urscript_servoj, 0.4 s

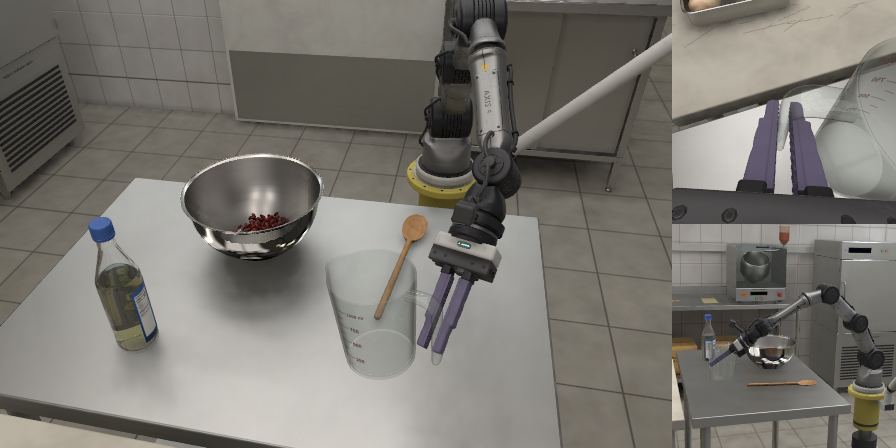R joints -9 30 10 79 -64 24 -95, 676 15 140, 75 -25 -60, -38 -92 -9, 10. Camera 1190 16 704, -78 -19 -60, -21 98 -3
servoj([-0.1525, 0.5245, 0.1830, 1.3746, -1.1116, 0.4207, -1.6530])
rq_move(224)

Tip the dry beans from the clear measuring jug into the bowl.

servoj([-0.1598, 0.5023, 0.3244, 1.3813, -1.3908, 0.3655, -1.4744])
rq_move(255)
